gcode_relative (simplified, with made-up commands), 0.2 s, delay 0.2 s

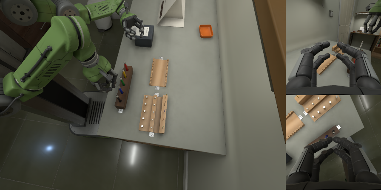R 380 -60 218, 11 -8 -99, -62 -79 0, 0, tips 18 -9 146, 18 7 146, -18 8 146, -18 -8 146. L 476 251 190, 49 -87 0, -87 -49 0, 18, tips 18 17 147, 18 -17 147, -18 -17 147, -18 17 146. Base. Camera 561 -295 716, -7 37 -93, 100 6 -5

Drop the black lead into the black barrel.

T1 G91 G1 X40.8 Y-2.4 Z-7.4 A0.0 B0.0 C0.0 S12.1
T2 G91 G1 X0.0 Y0.0 Z0.0 A0.0 B0.0 C0.0 S17.2
